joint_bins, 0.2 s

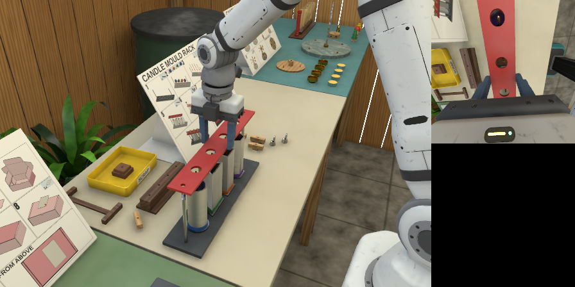R joints 18 26 108 0 47 66, 534 -155 188, -1 0 -100, -99 -11 1, 56. Torso joints 545. Base. Camera 150 509 686, 42 -72 -55, -86 -51 1

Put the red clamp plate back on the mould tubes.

128 130 129 127 125 130 106 128 128 128 128
